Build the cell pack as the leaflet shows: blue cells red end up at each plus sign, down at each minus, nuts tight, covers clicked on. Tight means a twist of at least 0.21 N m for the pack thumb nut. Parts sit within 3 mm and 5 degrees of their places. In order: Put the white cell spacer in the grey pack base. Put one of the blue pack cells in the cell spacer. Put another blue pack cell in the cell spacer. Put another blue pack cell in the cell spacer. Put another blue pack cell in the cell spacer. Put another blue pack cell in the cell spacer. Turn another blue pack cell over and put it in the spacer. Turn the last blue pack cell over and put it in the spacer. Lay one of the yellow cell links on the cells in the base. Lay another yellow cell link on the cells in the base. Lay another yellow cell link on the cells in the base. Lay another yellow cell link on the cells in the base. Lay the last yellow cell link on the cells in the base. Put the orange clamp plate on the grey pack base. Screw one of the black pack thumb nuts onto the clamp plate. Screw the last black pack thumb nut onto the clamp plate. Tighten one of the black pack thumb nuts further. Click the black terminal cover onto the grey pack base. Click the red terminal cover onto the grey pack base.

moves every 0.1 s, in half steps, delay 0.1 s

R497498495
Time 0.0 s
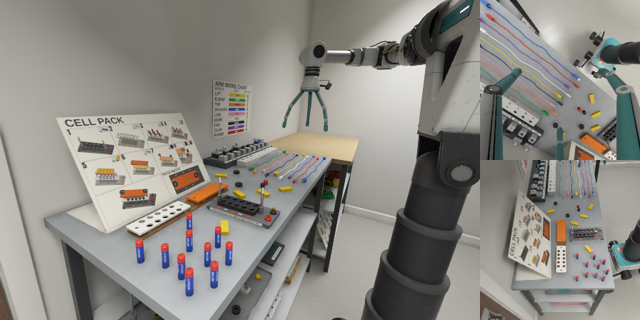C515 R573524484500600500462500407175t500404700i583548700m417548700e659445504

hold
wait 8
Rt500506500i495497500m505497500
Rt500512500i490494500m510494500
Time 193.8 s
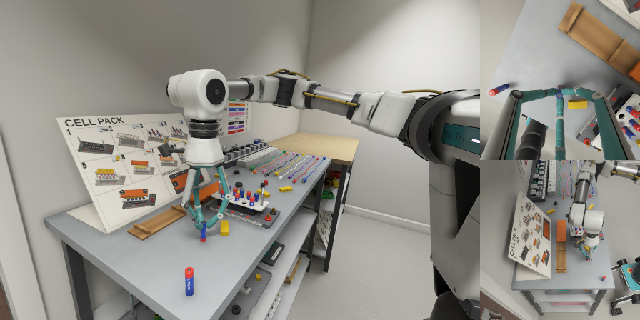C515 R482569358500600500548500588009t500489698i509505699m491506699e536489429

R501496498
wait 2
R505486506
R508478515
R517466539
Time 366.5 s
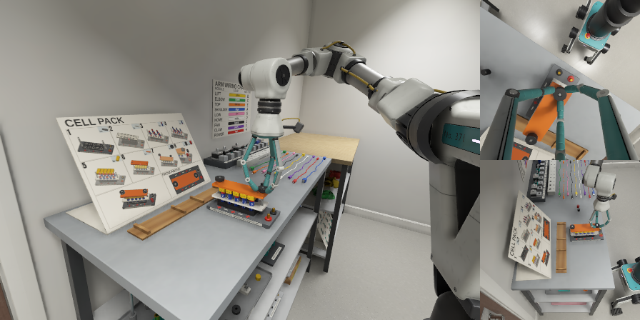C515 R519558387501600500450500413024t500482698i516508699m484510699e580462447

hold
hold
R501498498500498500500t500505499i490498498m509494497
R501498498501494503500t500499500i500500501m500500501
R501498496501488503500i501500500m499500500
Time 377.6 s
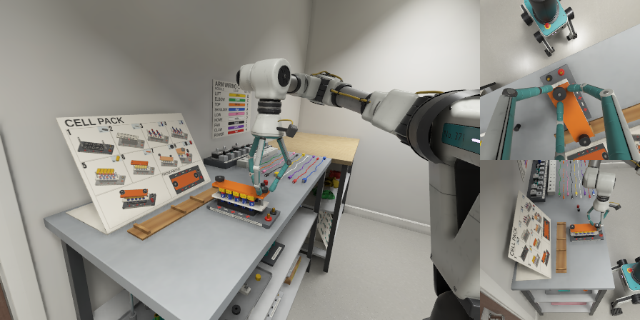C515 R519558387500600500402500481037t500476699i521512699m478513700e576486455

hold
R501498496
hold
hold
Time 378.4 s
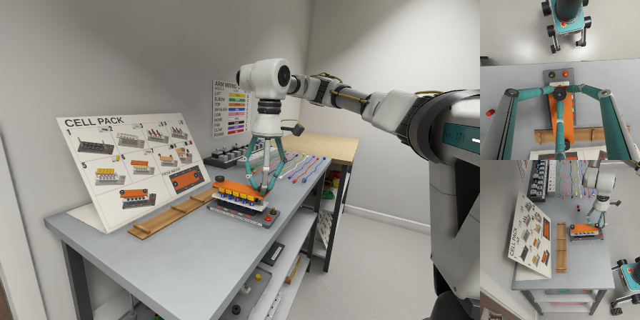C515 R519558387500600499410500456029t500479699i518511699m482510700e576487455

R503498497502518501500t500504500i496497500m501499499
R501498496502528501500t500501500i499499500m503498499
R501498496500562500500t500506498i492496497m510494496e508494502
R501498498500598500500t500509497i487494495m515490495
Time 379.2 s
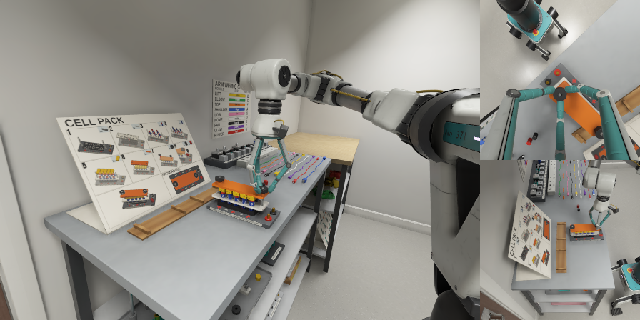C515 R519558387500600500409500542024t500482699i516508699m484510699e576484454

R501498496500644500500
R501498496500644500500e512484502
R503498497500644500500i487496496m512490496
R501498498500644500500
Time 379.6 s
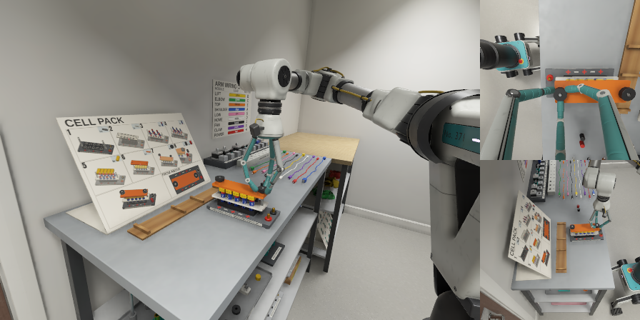C515 R519558387500600500466500594024t500482699i517509699m484511699e577482454

R501498498500644500500e509488499
R501498496500646500500i485496496
R503498497500646500500e513478498
R501498496500646500500t500508498i485498496
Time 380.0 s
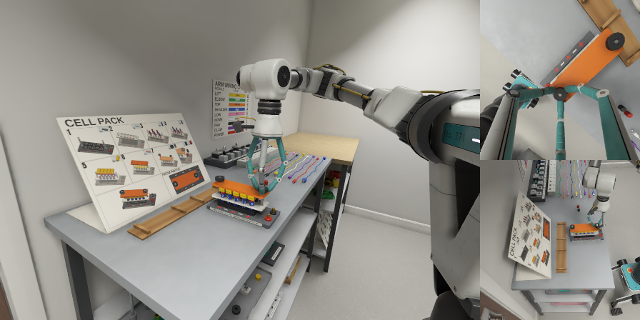C515 R519558387500600500544500590024t500482699i517508700m485511700e577479453

R501498496500644500500t500509497i482497494m512487495
R501498498500640500500t500511496i479496493m511485494
R501498498500616500500t500513496i477495492m511484494e511488499
R501498498500496500500
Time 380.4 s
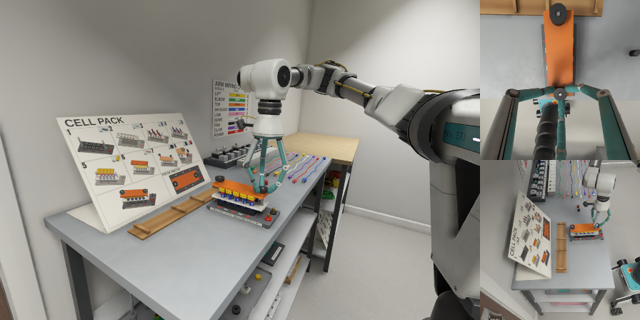C515 R519558387500600500594500535024t500481699i517508699m487512699e578476453

Ri478497493m510482494
Rm510480494
hold
Ri482495494m514483493
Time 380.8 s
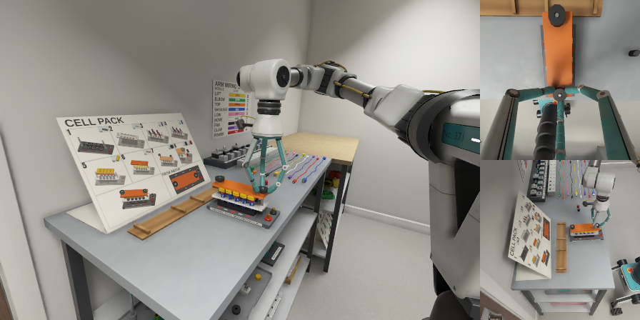C515 R519558388500600500586500550024t500481699i515510699m484510700e578477453

R501498496500500500500
hold
hold
hold
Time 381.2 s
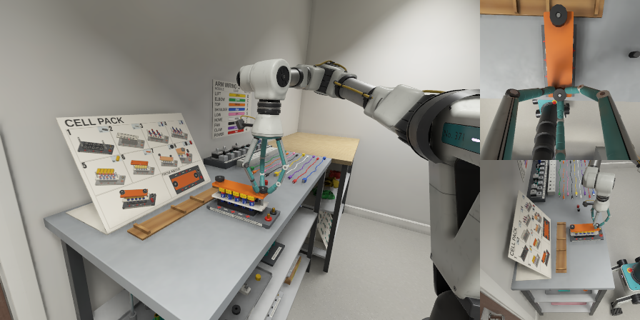C515 R519558388501600499586500551024t500481699i515510699m484510700e578477453

hold
R501498496
Ri483494494m514482493
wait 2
R502498494502498501500t500508498i490496497m508489497
R504498493502494501500t500501500i498499500m501498500
R504498493502486501500t500499500i500501500m499500500
R504498493500474500500t500499500i501501500m499501500
R502498494500436500500t500498499i500501499m498501499
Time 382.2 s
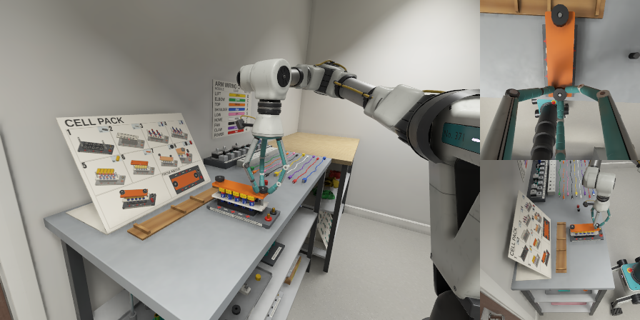C515 R519558387500600500585500553027t500480699i517510700m484511700e578477453

R501498496500404500500t500498500i501501499m497502500e506514508
R501498496500412500500t500498500i501501499m497502500
Rm498501500
Ri501500500m498501500
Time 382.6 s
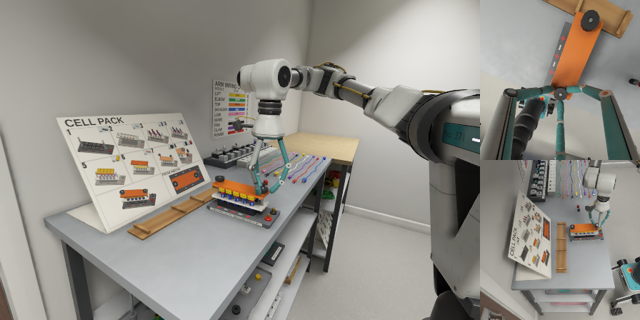C515 R519558387500600500557500582032t500478699i519512699m481513700e577478453

R501498498t500499500i501500500
R501498498500498500500m499500500
Ri502500501
Rt500499501
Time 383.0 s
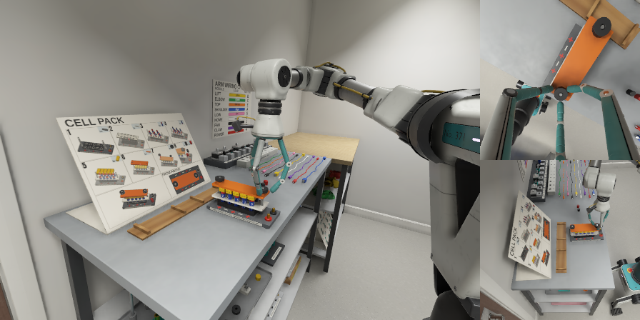C515 R519558387500600500548500587035t500476699i520512699m479513700e577478453

hold
R501498498t500504500i496497500m504497500
R500498500500502500500t500506500
R499498502500504500500t500505500i495497500m504497500
Rt500505500i499500500m504497500
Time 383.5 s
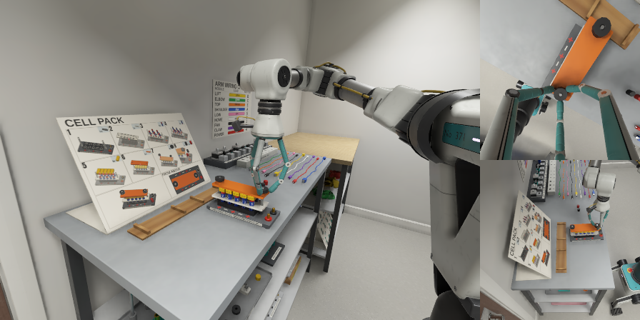C515 R519558387500600500549500587028t500480700i518510700m482511700e577479453

Rt500501500m504497500
Rt500507497i492495497m507496497
R501498498502504501500t500518493i478487491m520488491
R501498498502512501500t500523491i474485489m525485488
R501496498502518501500t500522492i476486490
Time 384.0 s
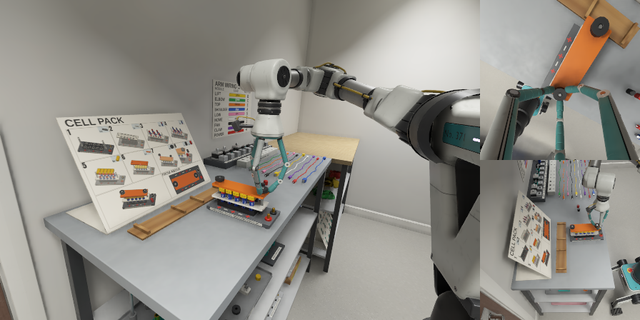C515 R519558387500600500551500586023t500482699i515509699m484509699e577479453

R501496498500524500500t500521493m525485489
R501496498499524502500t500523492i473485488m528482487
R501496498499526502500t500526490i469484486m530479485
R501496498499526502500t500529489i465482484m533476483
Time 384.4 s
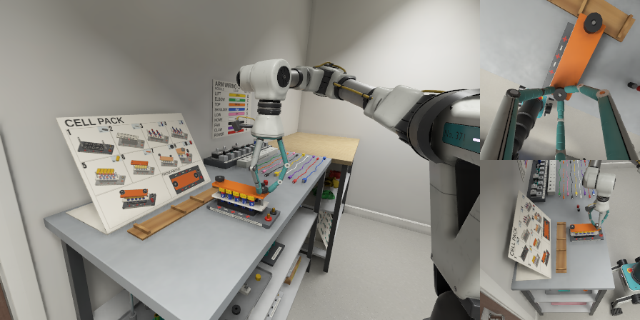C515 R519559387500600500559500580023t500482699i516508699m486511699e577478453

R501496498500526500500i464483484m532476483
R501496498500526500500t500528489i464484483m531474483
R501496498500526500500i463486483m530473483
R501496498500522500500
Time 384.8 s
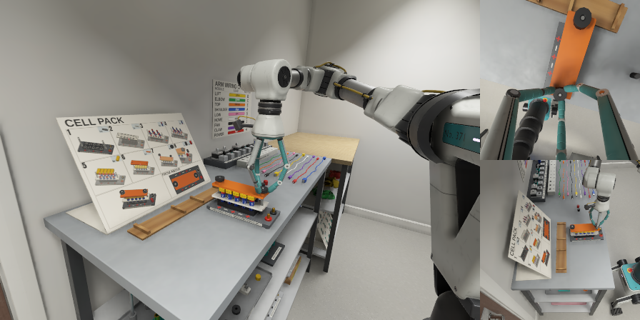C515 R519559387500600500570500571022t500483698i517506699m487512699e578478453

R501496498500518500500i462488483m528471482
R500496500500514500500
R501496498502512501500i461490483m527469482
R501496498502510501500m526468482
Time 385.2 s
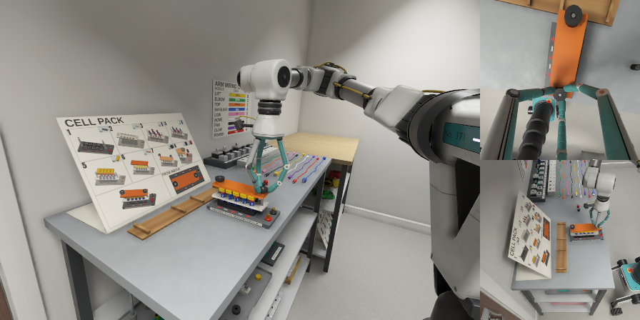C515 R519559387500600500577500564022t500483698i517505699m488513699e578478453

R501496498502510501500
R501496498500510500500i460491483m526467482
R501496498500510500500
R501496498500510500500i460492484m526466482
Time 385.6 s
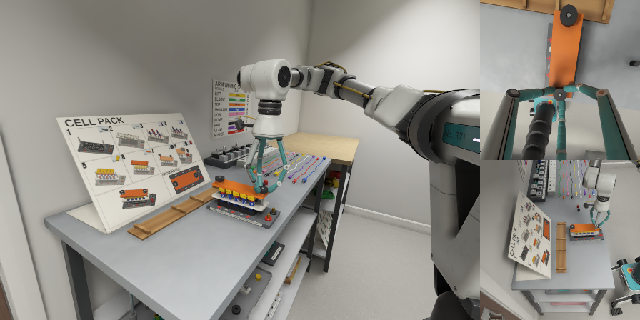C515 R519559387500600500580500560022t500483698i516506699m487512699e578478453

R501496498500510500500
R501496498500510500500i460493484m526465482
R501496498500510500500
R501498496500500500500i461493484m526464482
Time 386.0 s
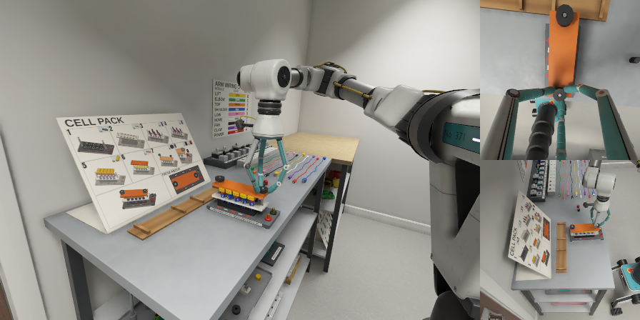C515 R519558388500600500583500556022t500483698i515507699m486511699e578478453

hold
hold
hold
hold
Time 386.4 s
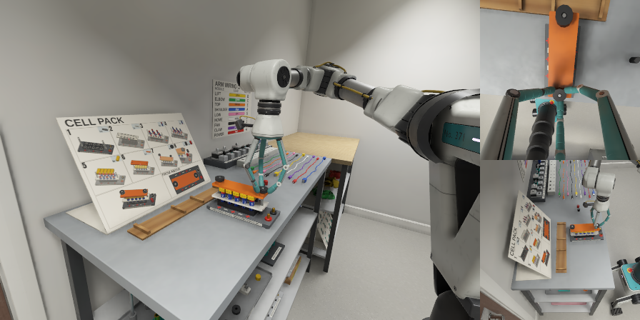C515 R519559388500600500582500557022t500482698i514508699m484510699e578478453

Rt500525491i469488487m530473483
Rt500511496i484496495m513487494
Rt500499500i500501500m499500500
Ri500501500
Rt500499500i500501500m498500500
Rt500498500i500501500m498500500
Rt500496500i502502500m496501500
Rt500495501i505504500m496501500
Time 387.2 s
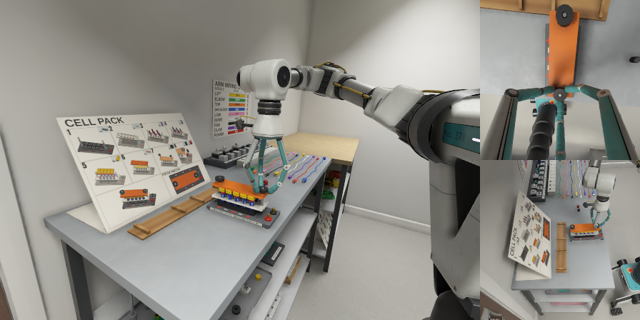C515 R519559387500600500583500556028t500480699i518509699m482512700e578478453

Ri505504500
Ri503502500
Rt500499500m499500500
hold
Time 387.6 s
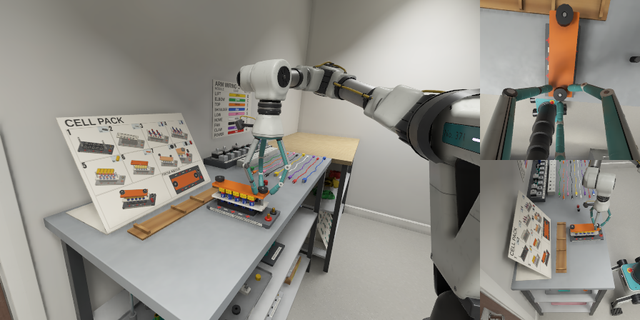C515 R519559387500600500583500556039t500474699i523513699m478513700e578478453

hold
R498476499500494500500
R493458502500484500500
R480450511500460500500
R466458517500434500500
R456470522502414501500e492504500
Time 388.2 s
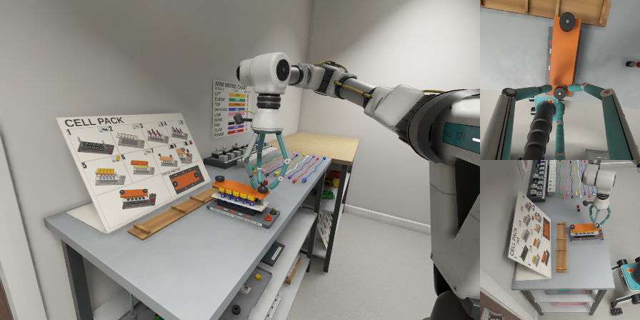C515 R517553388500600500575500566039t500474699i523513699m478513700e578477453

R449478524502402501500e484508497
R448484526502396501500e482510497
R446490525500394500500e480516498
R446494527500394500500e478520497
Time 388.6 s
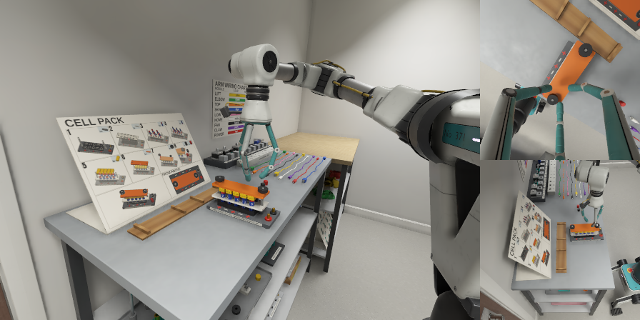C515 R509550393500600500531500595039t500474699i523513699m478513700e574478452

R446496527500394500500e478518497
R447498528502394501500e478520497
R446500527501394503500e476518495
R447502528501394503500e476520495
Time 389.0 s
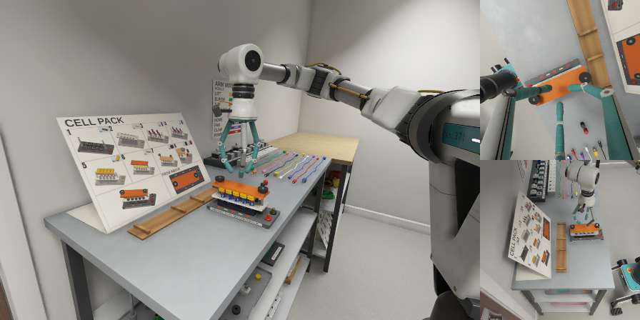C515 R500550398500600500473500596039t500474699i523513699m478513700e570481451

R447502528500394500500e475520494
R451504525500398500500e475520494
R453508523500408500500e479516494
R464514516500428500500
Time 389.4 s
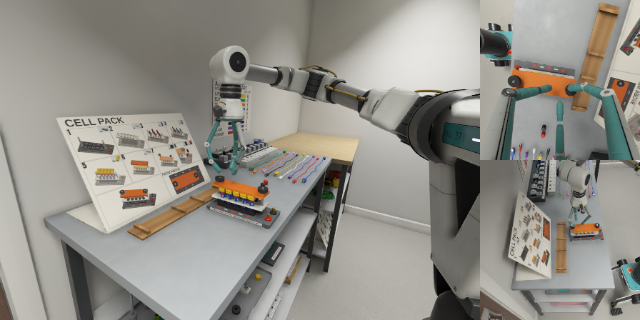C515 R493550402500600500429500571039t500474699i523513699m478513700e567483450

R476516509501452503500
R489512503501474503500
hold
hold
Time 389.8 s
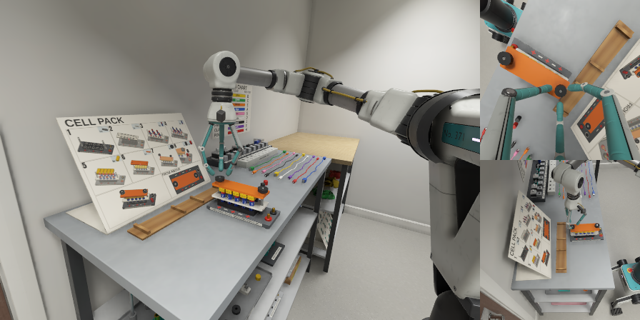C515 R488553404500600500410500544039t500474699i523513699m478513700e564485449

R501498498
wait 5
R501508496501500498500
R501518496
R501526496
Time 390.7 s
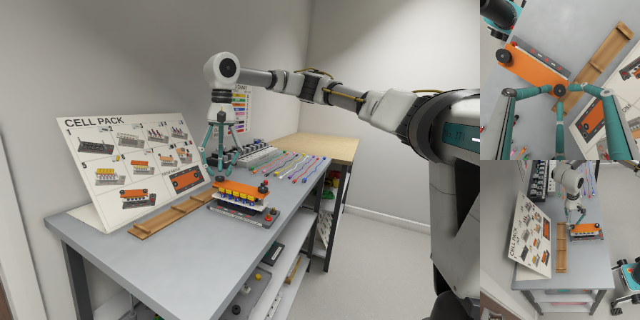C515 R487553405500600500410500543039t500474699i523513699m478513700e564485449

R503526499
R503518499
hold
hold
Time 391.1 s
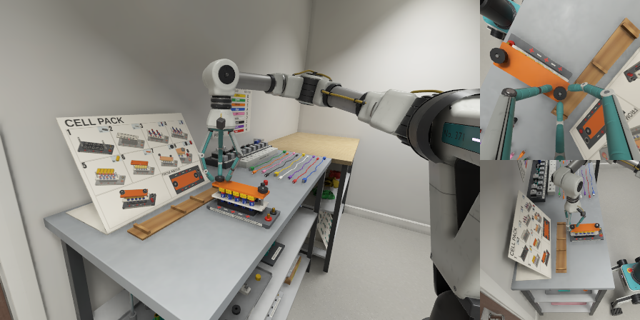C515 R488558405500600500410500543039t500474699i523513699m478513700e564487450

hold
hold
Rt500505500i496498500m505497500
R501498496500504500500
R501498496500506500500t500505500i496498500m505497500
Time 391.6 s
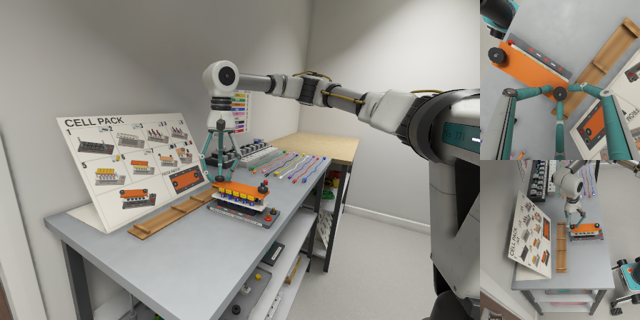C515 R488558405500600500410500543033t500477699i521512699m480511700e564487450

R501498496500510500500t500505500i496498500m505497500
R501498498500518500500t500505500i496498500m505497500
R501498498500530500500t500499500i496498500m501500500
R501498498500562500500t500505498i494497498m507496497
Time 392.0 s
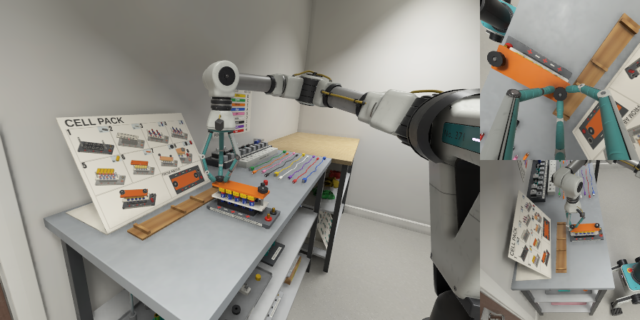C515 R488558405500600500414500551027t500480700i518510700m484510700e564487450

R501498496500596500500t500511497i488494496m512491495
R501498496500622500500t500512497m512490495e503488499
R501496496502634501500i487496496
R501496496502638501500t500510497i487497496m510488496
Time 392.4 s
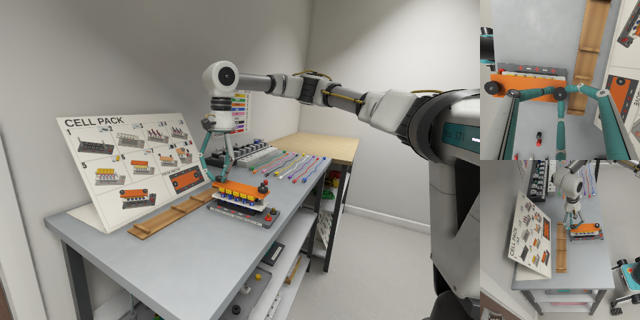C515 R488558405501600500456500590024t500482699i517508699m486511700e564485449

R501498498502638501500m510487495
R501498498500640500500i487497496e504488499
R501498498500640500500
R501496498500640500500
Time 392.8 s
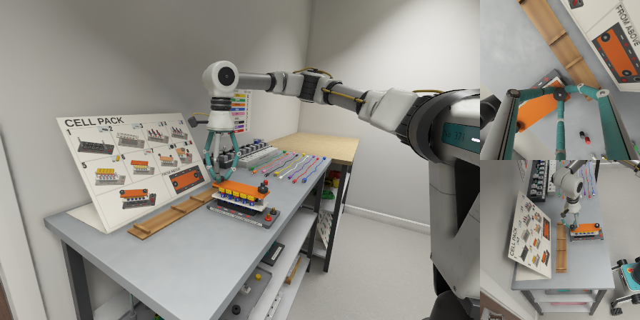C515 R488558405501600500531500595024t500482699i517508699m485511700e564483449

R501498498502640501500
R501498498502640501500t500511496i485497495m511485494e503486497
R501498498502640501500t500513496i483497495m513484494
R501496498502640501500t500514496i482496494m515483493
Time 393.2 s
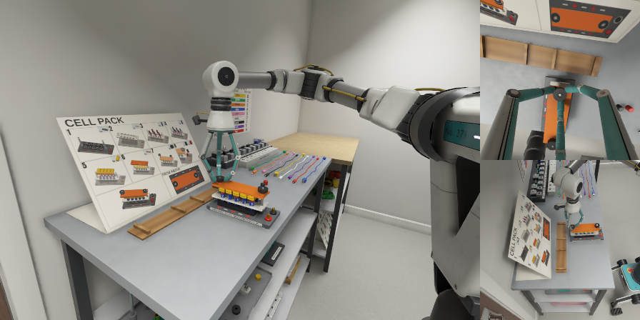C515 R488558405501600500588499547024t500482699i516508699m485510700e564481448

R501496498500636500500m514483493e503486497
R501496496500612500500
R501496496500584500500m514482493
R501498496502562501500
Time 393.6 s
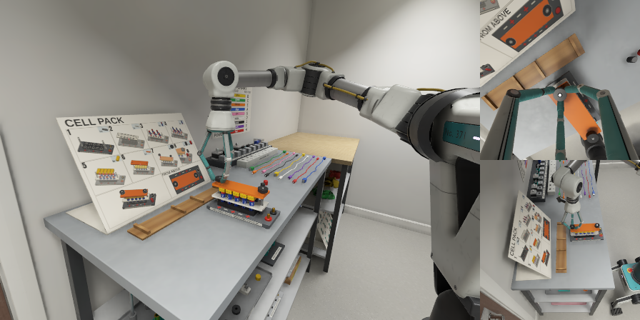C515 R488558405501600500599499488024t500482699i516508699m485510700e565479448

R501496498502552501500
R501498496500490500500
Ri481496494m513481493
hold
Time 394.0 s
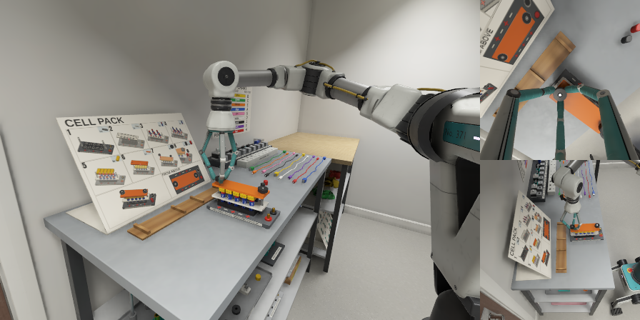C515 R488558405500600500596499472024t500482699i516509699m484510700e565478448

hold
Ri484494494m516484492
Rt500509497i490496496m510490495
R501496496502498501500t500502499i498499499m503498499
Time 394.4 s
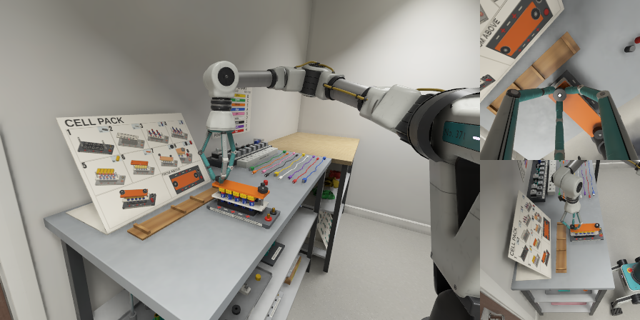C515 R488558405501600500598499480024t500482699i514510699m483508700e565479448

R501496496501494503500t500499500i501500500m499500500
R501496496501486503500t500499500i501501500m499500500
R501498496500470500500t500498500i501501500m498500500
R501498496500428500500t500498500i501501500m498500500e499508502
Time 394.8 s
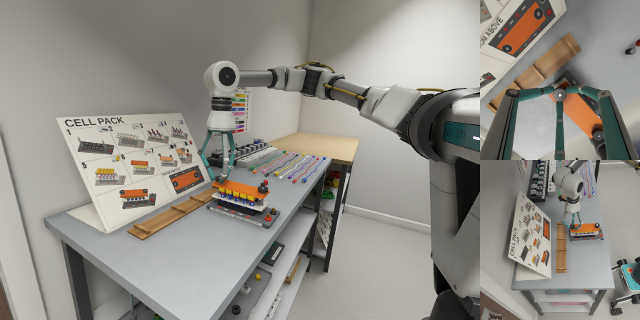C515 R487558405500600500599500484028t500480699i517511699m482510700e565479448

R501498496500402500500t500496500i503502500m496502500
R501498496500418500500i504501500
R501498498500452500500m499502500
R501498498
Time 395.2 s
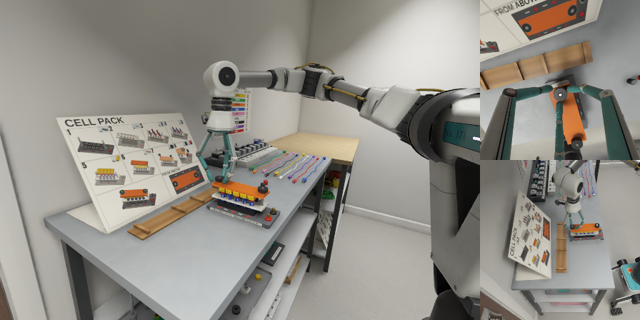C515 R487558404500600500596500530036t500475699i521513699m478512700e565480448

hold
hold
R503496499502502501500t500501500m502499499
R503496499502504501500t500504500i497497500m505497499
Rt500504500m505498500
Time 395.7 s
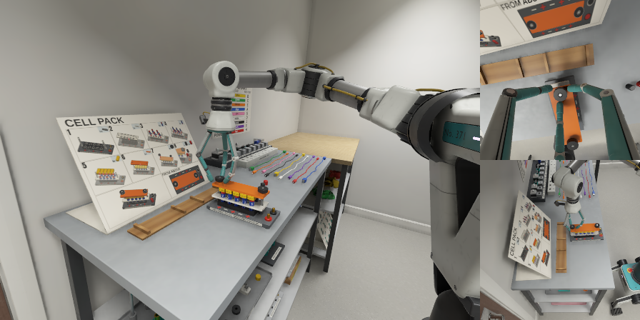C515 R487558405500600500595500532036t500475699i521513699m479512700e565481448

Rt500504500i496498500m504498500
R503496499500502500500t500504500i496498500m500501500
Rt500505500i496498500
R501498498500508500500t500501500i499500500m501499500
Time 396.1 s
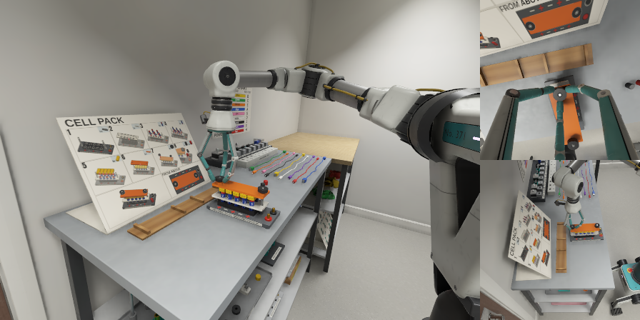C515 R488558405500600500595500530027t500480700i517510699m482511699e565480448

R501498496500516500500t500511496i487493495m515491495
R501498496500522500500t500521492i475486489m527484489
R501498496500524500500t500525490i470483486m530482486
R503496497500524500500t500519493i475487490m523484490
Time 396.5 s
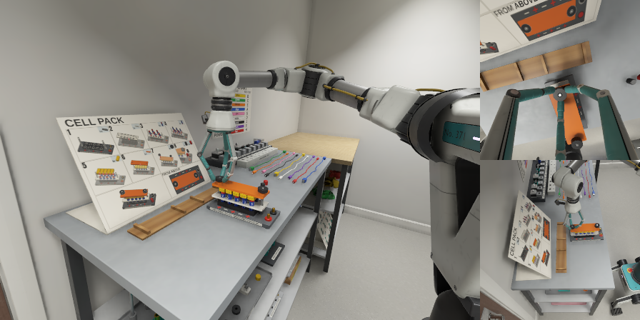C515 R487558405500600500598500520023t500483699i516508699m486512699e565480448

R503496499500524500500t500521492i471486487m525480488
R503496499500526500500t500524491i467485485m527477486
R503496499500526500500t500527489i463484483m530475484
R503496499500526500500i463485483m529474484
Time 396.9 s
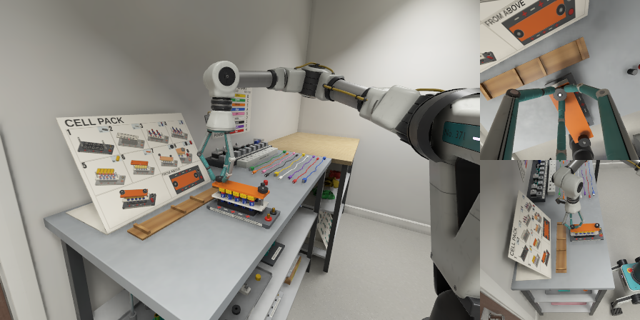C515 R488558405500600500600500509023t500483698i517506699m487512699e565480448

R503496499500526500500i462486483m528473484
R503496499500522500500i461487483
R503496499500516500500
R503496499502512501500i460490483m527473484
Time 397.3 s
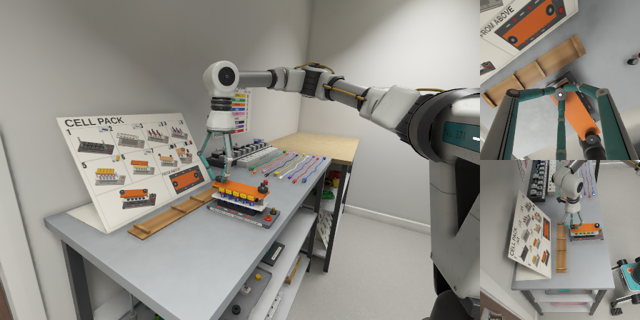C515 R487558404500600500600500496022t500483698i518505699m487512699e565480448

R503496499502510501500
R503496499500510500500e501494498
R503496499500510500500i460491483m527471484
R503496499500510500500
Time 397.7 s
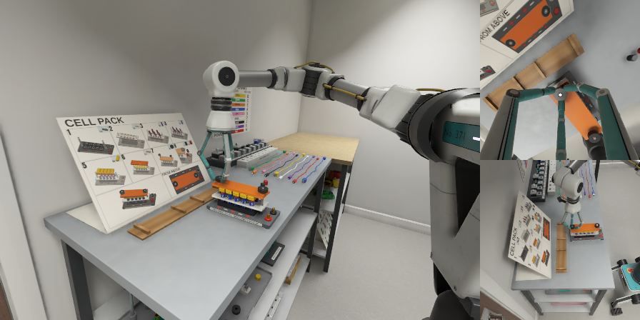C515 R487558404500600500600500491022t500483698i518505699m487511699e565480448

R503496499500510500500t501526490i459491483m527471484
R503496499500510500500
R503496499500510500500
R503496499502510501500
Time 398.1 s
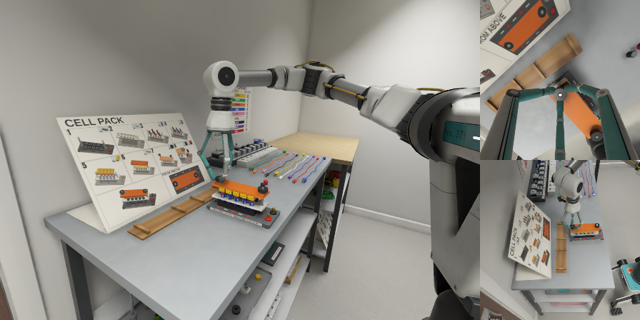C515 R487558405500600500599500486022t500483698i517506699m485509699e565479448

R503496499502510501500t501526490i459491483m529474484
R503496499500510500500
R503496499500510500500
R503496499500510500500
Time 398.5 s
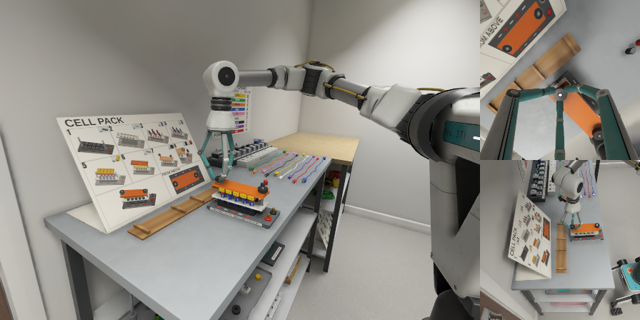C515 R487558405500600500598500481022t500483698i516507699m484509699e565479448

R503496497500510500500
R503496497500510500500t501525490i459491482m530475483
R503496497500510500500
R503496497502514501500
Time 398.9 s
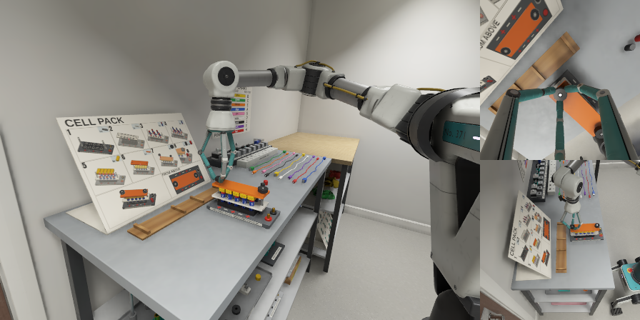C515 R487558405500600500597500477022t500483698i516507699m485509699e565479448

R503496497502520501500
R503496497502524501500
R503496499500526500500
R503496499500526500500t501525490i458492482
